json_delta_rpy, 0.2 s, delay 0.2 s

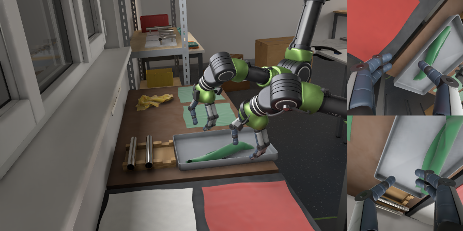R 540 -85 903, 11 1 -99, -61 79 -6, 42, tips 0 -30 145, 12 29 147, -12 29 146. L 437 123 908, 13 -19 -97, 58 -78 23, 55, tips 0 37 145, 12 -36 147, -12 -36 147. Base. Camera 673 917 1370, -3 -92 -39, -100 6 -7

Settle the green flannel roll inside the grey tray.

{"right": {"position": {"x": 27.0, "y": 3.6, "z": 4.7}, "rotation": {"roll": -0.5, "pitch": 0.9, "yaw": 7.7}, "grip": 0.35}, "left": {"position": {"x": 5.3, "y": -18.7, "z": 2.3}, "rotation": {"roll": -5.6, "pitch": -3.7, "yaw": -1.3}}}
